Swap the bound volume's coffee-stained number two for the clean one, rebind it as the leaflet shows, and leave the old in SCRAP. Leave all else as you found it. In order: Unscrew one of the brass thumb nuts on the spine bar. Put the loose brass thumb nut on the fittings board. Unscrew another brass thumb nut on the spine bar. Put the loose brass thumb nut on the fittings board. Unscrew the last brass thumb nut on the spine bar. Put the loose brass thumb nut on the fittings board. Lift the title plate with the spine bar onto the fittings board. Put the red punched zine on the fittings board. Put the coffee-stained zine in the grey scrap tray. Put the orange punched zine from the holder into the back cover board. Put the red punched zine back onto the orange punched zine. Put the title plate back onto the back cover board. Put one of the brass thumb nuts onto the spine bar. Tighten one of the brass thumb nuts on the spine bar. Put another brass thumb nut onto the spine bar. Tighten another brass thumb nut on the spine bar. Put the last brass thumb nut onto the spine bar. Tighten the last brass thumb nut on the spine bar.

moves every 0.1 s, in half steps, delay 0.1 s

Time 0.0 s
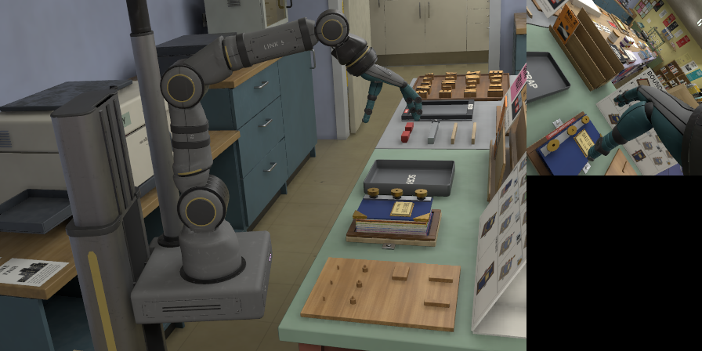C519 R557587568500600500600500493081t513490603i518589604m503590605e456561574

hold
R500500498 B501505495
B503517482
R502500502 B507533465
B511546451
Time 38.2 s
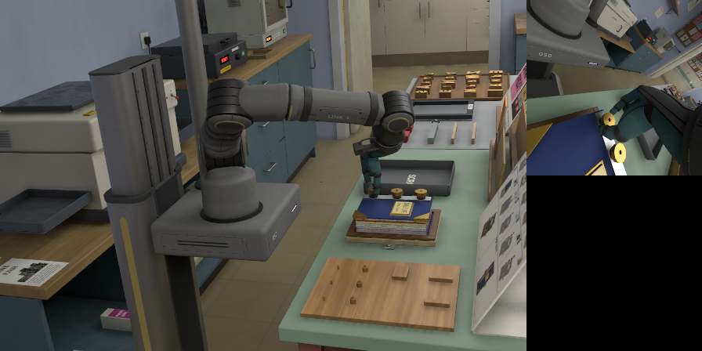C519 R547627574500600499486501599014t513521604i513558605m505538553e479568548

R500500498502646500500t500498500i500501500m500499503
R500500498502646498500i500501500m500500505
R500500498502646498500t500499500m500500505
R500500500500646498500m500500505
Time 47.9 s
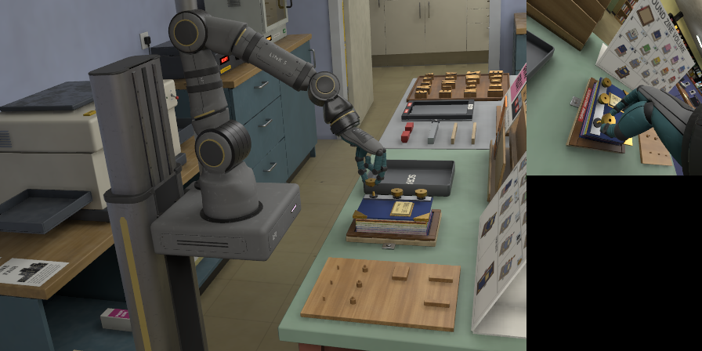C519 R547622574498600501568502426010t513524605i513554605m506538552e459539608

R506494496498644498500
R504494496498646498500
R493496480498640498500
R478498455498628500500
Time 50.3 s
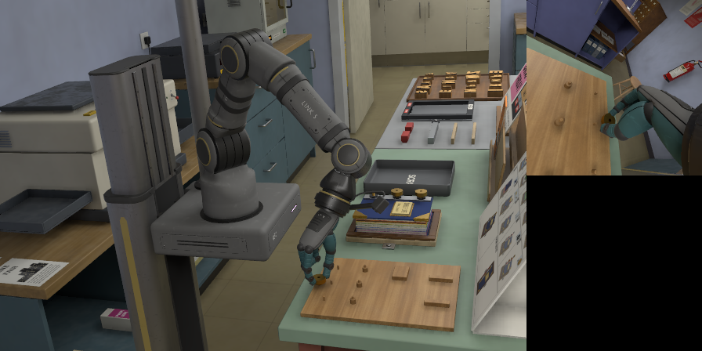C519 R513639506500600500420501441010t513524605i513554605m506538552e488549572

hold
R500500500
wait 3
R500498502
hold
hold
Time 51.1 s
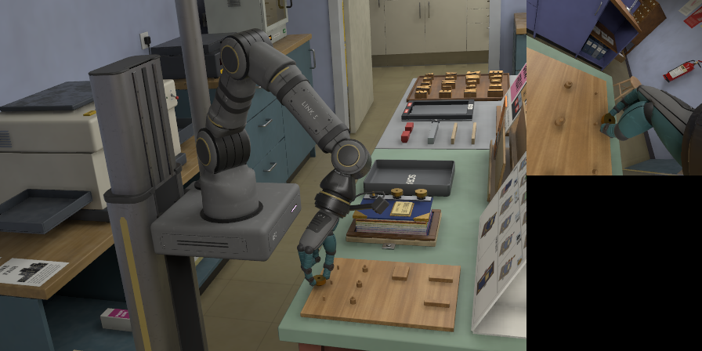C519 R513639506500600500420500441010t513524605i513554605m506538552e488549572

hold
Rt500512496i502489496
Rt500505499i501495499
Rt500499500i500501500
hold
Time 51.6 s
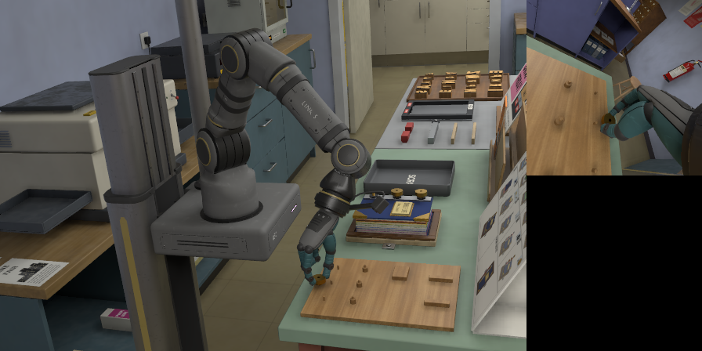C519 R513639506500600500420500441010t513524604i513555605m506538552e488549573

Rt500498500i500501500
Rt500498500i500502500
Rt500496500i500504500
Rt500491500i500509500m500499504
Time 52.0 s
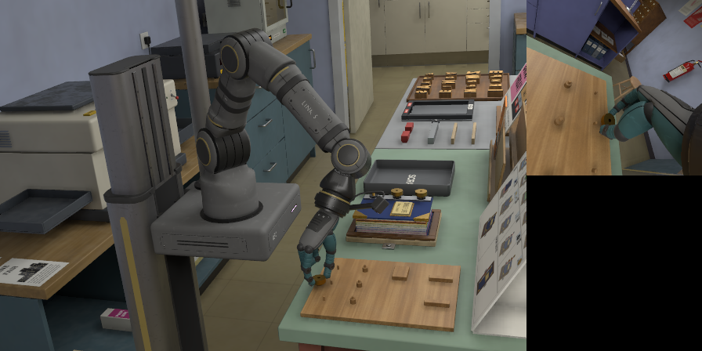C519 R513639506500600500420500441013t513521605i513557605m506538552e488549573

Rt500492500m500498506
Ri500505500m500499506
Rt500498500m500500505
Rm500500504
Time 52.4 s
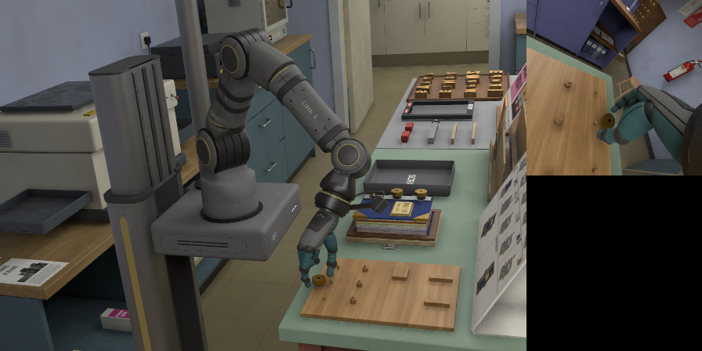C519 R513639506500600500420500441025t513514605i513565605m506536558e488549573

Rm500500503
hold
hold
R502484502500502500500m500500501
R504462506500506500500
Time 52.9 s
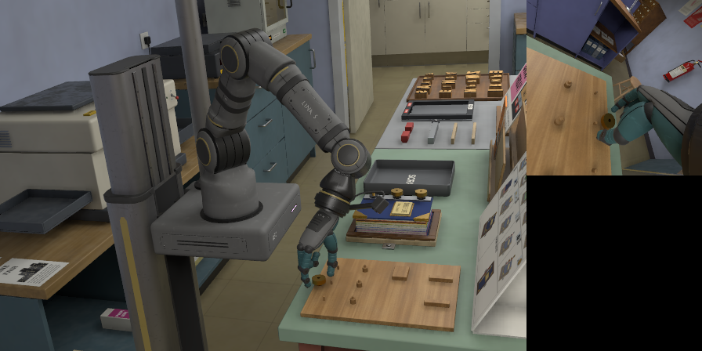C519 R513639506500600500420500441025t513513605i513565605m506536562e488549573

R517436523500512500500
R534418546500520500500
R553416572500524500500
R568426591502528500500
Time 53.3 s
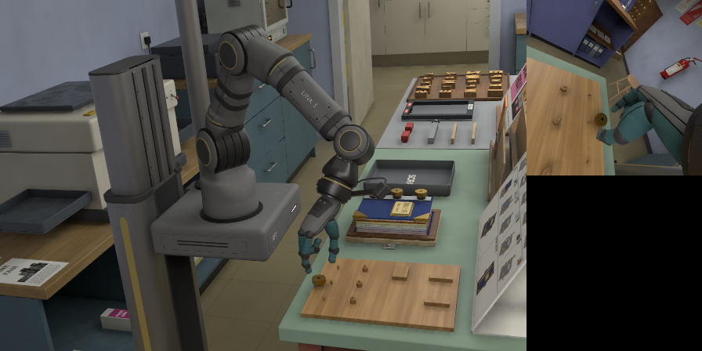C519 R515632509501600499417500445025t513513605i513565605m506536562e487547576

R576448603502526502500
R581472612502524502500
R585488616502522502500
R585496618500522500500
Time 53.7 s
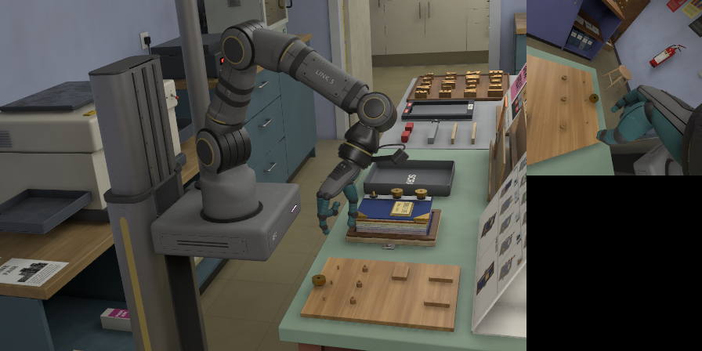C519 R525622524500600500410500457025t513513605i513565605m505536562e489546581

R587500618500522500500
R585500618502520500500
R585500618502520500500e548524504
R585500618502520500500e550528504
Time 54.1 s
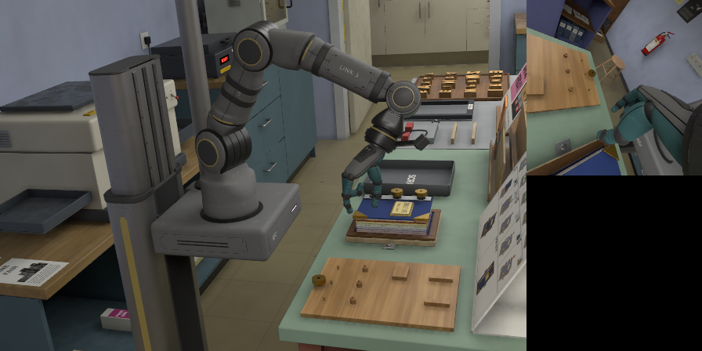C519 R539622542500600499405500468025t513513605i513565605m505536562e496548583

R583500616502520500500
R579500613502520500500
R568508595500518500500
R553518574500514500500
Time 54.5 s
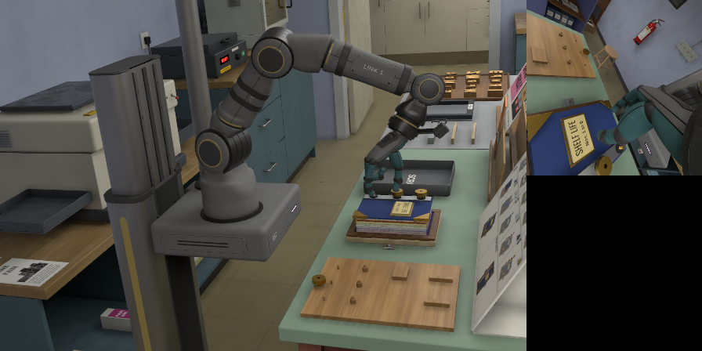C519 R552622560500600500402500478025t513513605i513565605m506536562e504552584

R534528546500512500500e535522520
R517534525e525516521
R508530510502506500500e515508519
hold
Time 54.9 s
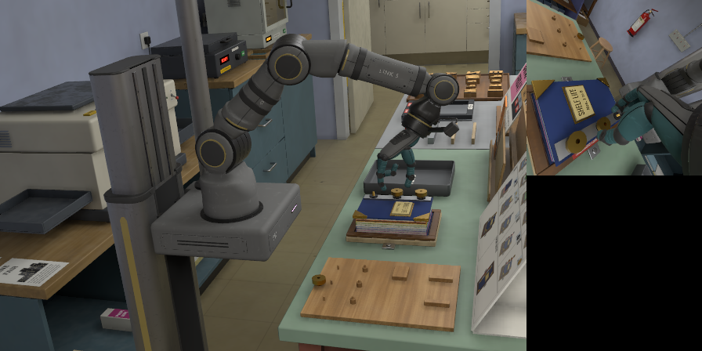C519 R559625570500600500401500485025t513513605i513565605m505536562e510557586

hold
hold
hold
Rt500502500i500498500
Rt500506500i500495500
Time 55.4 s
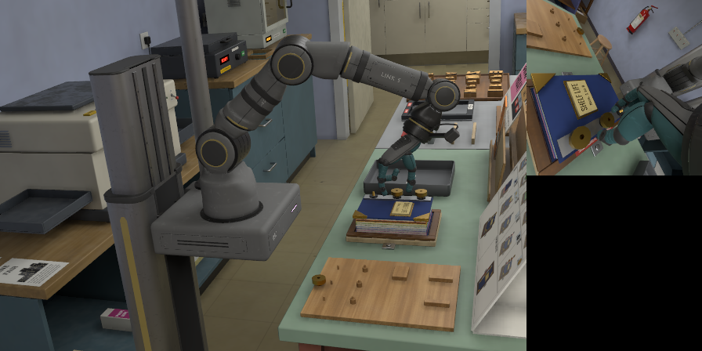C519 R559628570500600500401500487025t513513605i513565605m505536562e511557588

R500500498500498500500i500495500
Rt500505500i500494500
Rt500505500i500494500
R500500500500498500500t500505500i500494500
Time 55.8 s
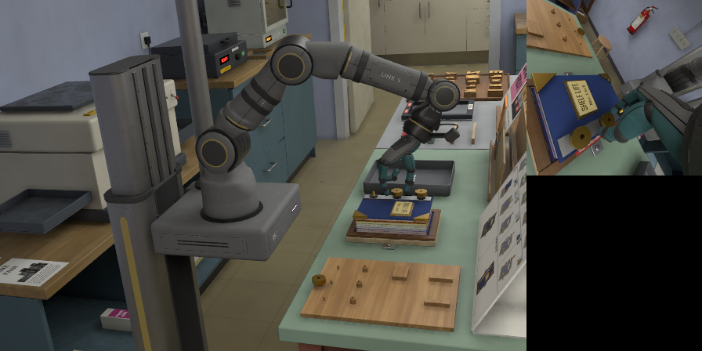C519 R559628570500600500401500486017t513519605i513559606m506536562e511557588

R500498500500496500500t500505500i500494500
R500498500500492500500t500505500i501494500
R500498500500486500500t500502499i501496499
R500500500500478500500t500507498i501492498m500500498
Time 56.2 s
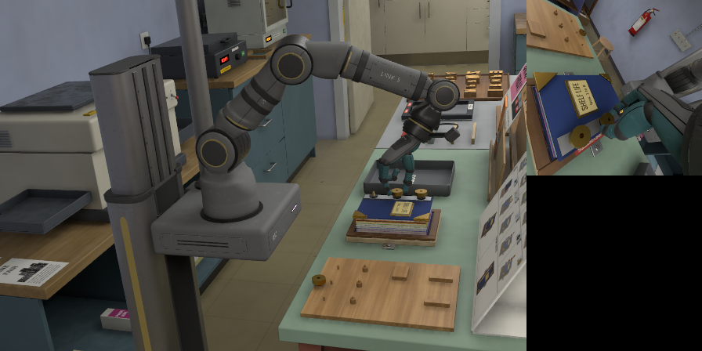C519 R559627570500600500401500483011t513522605i513555606m506536562e511557588

R500500498500458498500t501513496i502487495m500500497
R500500498500434498500t500514496i502486495
R500498498500404498500t500514496i502485495m500500497
R500498500500378500500m500500497
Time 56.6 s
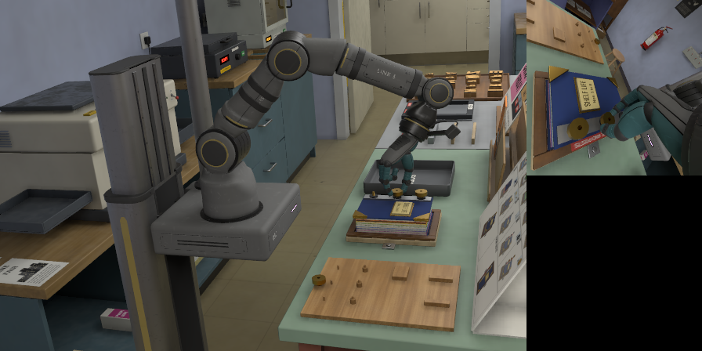C519 R559628570500600500408500461009t514523604i513554605m506536560e510555589

R502498500498362500500
R502498500498356500500m500500497
R502498500498354500500
R500498500500352500500
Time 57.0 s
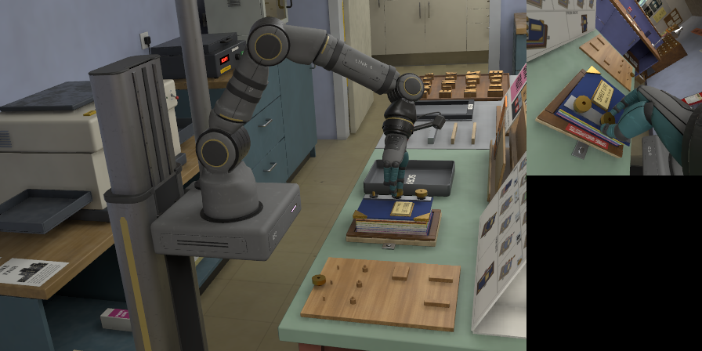C519 R559628570500600500457500410009t513524604i513554605m506537556e500547594

R500498500500352500500m500500498
R500498502500354500500
R500498502500360500500
R498498502500368500500m500501498
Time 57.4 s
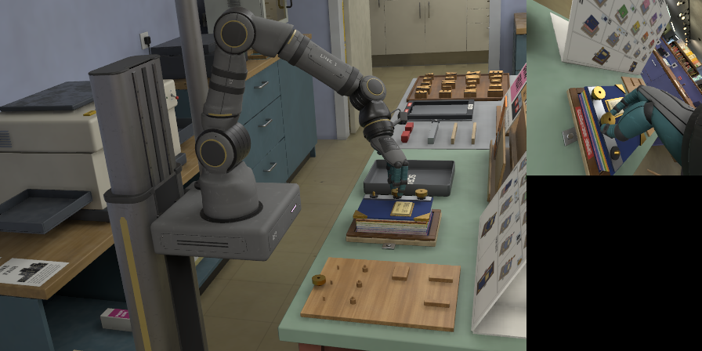C519 R559628570500600501534501406009t513524604i513554605m506537554e483540598

R500498502500384500500
R500498502500406498500
R500498500500424498500
R500498500500434498500
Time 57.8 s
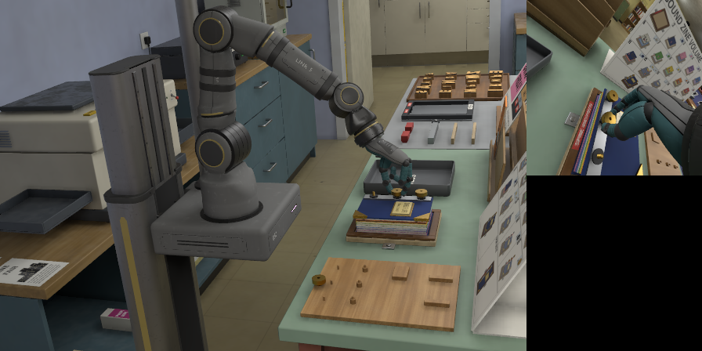C519 R559628570499600500582501443009t513526604i512556606m506538553e473539601

R500498500500438498500
R502498498500438498500
R502498500502434498500
R504498500502430500500
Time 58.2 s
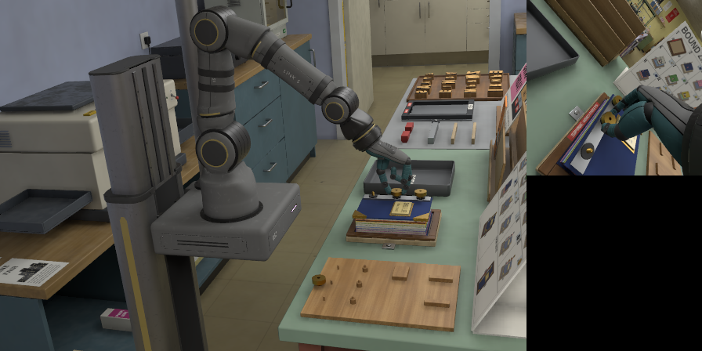C519 R559628570499600499597501474009t513525604i512556606m506538553e472539600

R504498500502428498500
R504498500502412498500t501510497i503483495
R504498500502388498500
R504498502502368498500
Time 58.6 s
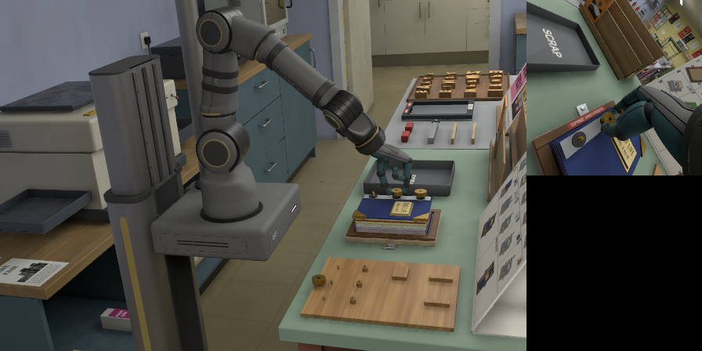C519 R559628570499600499599501515009t513525604i512555606m506538553e475539597

R502498500502356498500
R500498500502354498500t501513496
R500498500502352500500
R500498500502352500500
